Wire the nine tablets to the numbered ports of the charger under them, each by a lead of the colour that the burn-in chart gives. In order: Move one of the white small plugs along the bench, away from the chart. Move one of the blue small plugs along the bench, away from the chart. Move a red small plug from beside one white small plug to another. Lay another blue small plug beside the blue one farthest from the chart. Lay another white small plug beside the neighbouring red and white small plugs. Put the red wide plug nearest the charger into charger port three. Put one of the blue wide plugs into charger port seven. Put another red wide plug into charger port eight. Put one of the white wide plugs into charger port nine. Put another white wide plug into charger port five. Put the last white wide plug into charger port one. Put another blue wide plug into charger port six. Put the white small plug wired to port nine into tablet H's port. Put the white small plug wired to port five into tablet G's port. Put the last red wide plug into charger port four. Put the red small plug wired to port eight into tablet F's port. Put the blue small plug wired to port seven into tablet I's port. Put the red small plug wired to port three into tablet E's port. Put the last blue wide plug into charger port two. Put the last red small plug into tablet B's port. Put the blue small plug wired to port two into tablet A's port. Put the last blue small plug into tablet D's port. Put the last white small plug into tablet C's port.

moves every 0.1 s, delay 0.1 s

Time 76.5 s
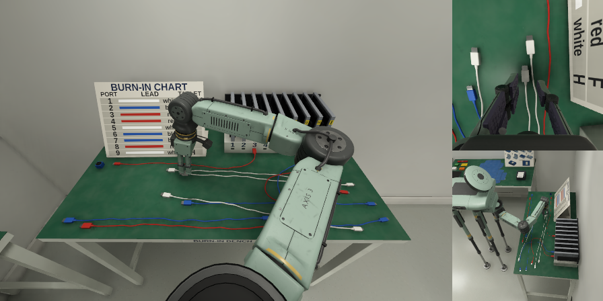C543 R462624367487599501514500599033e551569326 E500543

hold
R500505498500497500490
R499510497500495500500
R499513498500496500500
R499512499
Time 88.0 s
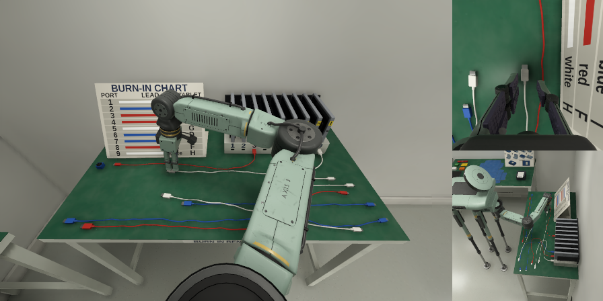C543 R449625372487599500507501600033e539569333 E500543

hold
R499503499500500500490
R498507496500499500500
R498511496
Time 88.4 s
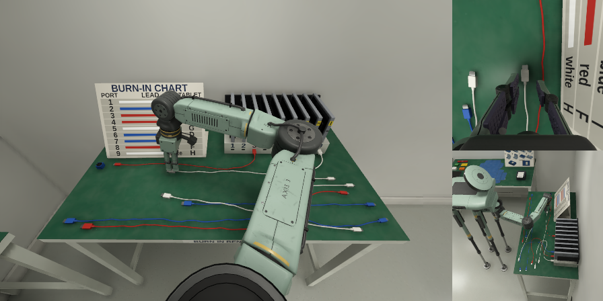C543 R449626371487599500506501600029e539569333 E500543

R499513497501499500500e501504500
R500512499e500501500
R500509500
R500506500
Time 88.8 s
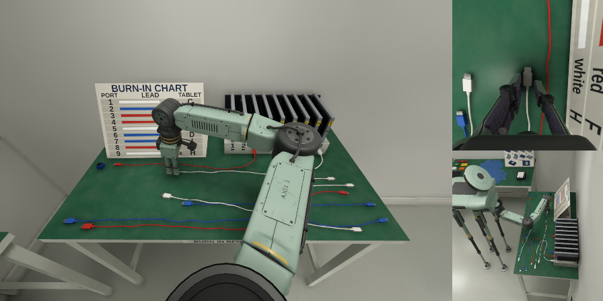C543 R448631370487599501505500600023e539571333 E500543

R500504500
R500502500
R500501500
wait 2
R500501500500500500477
hold
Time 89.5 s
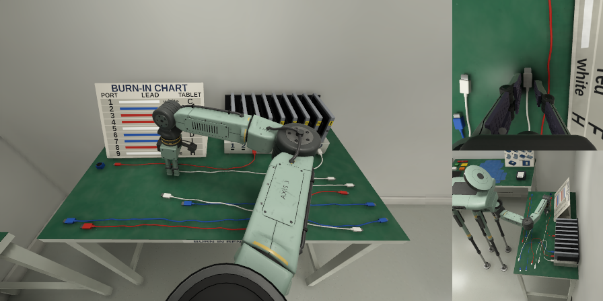C543 R448632370487599501505500600023e539572334 E500543

hold
hold
hold
hold
